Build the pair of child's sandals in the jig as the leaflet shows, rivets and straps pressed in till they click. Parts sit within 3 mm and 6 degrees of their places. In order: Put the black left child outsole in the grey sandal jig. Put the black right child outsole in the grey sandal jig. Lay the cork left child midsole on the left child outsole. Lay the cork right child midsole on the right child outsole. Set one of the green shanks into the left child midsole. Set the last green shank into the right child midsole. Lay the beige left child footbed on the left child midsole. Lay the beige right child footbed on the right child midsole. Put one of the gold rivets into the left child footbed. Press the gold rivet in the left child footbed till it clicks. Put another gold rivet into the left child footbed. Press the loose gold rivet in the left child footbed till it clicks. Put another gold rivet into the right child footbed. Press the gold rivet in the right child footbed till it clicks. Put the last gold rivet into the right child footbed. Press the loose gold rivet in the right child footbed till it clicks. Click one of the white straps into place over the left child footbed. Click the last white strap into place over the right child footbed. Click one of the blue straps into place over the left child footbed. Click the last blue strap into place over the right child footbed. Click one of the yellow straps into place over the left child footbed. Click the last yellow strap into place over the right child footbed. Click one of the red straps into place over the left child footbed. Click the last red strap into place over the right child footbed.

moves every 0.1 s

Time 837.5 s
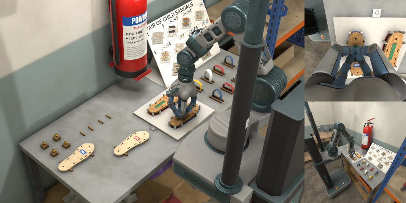C539 R530797596493600493496507600007t500488658i513500658m500514659r488500659e571675575

R500507501
R500508501500501500500
R500506501
R500503500t500503498i494500497m500494496r506500496
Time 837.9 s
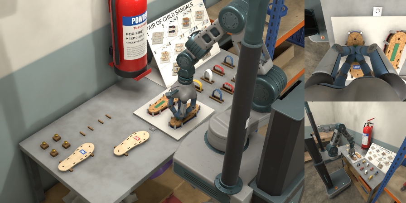C539 R530800596493599492497507600007t500488658i513500658m500514659r488500659e569676577

R500501500t500496499i503500498m500502498r497500498
Rt500490500i508500499m500508499r490500499
Rt500490499i510500499m500509499r489500499
Rt500493500
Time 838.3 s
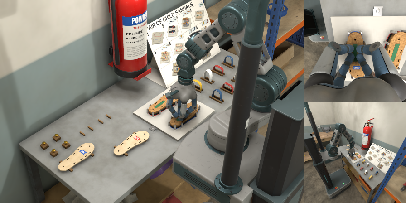C539 R530800596493599493497507600021t500480657i519500657m500519657r481500657e569677577

Ri504500500m500503500r496500500
hold
hold
hold
R499491499
